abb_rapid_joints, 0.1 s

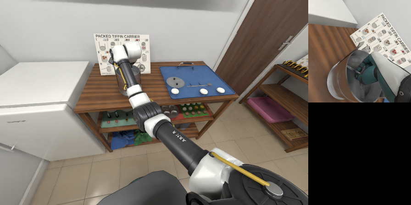R joints 71 -9 60 -4 -83 -8, 739 -146 121, 6 -7 -100, 98 20 4, 1, tips 15 35 124, 16 57 125, 7 45 63, -10 43 56, -22 42 51. Torso joints 233. Base. Head -25 40. Camera 137 -38 507, 60 -32 -73, -42 -91 6
MoveAbsJ [70.5,-8.6,60.4,-4.2,-83.3,-8.0], vmax, fine, tool0;
g_MoveTo 0.8;
Set_thumb [15.0,34.9,123.6];
Set_index [15.9,56.7,125.4];
Set_middle [6.6,44.6,63.0];
Set_ring [-9.8,42.9,55.9];
Set_little [-21.9,41.9,50.5];
Set_torso [233.2];
Set_base [0.0,0.0,0.0];
Set_head [-25.1,40.0];

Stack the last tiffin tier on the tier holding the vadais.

g_MoveTo 1.9;
Set_thumb [15.3,35.0,123.5];
Set_index [15.1,58.9,125.3];
Set_middle [6.6,43.6,65.4];
Set_ring [-9.8,42.0,57.8];
Set_little [-21.9,40.9,51.5];
Set_base [-0.1,-0.1,0.0];
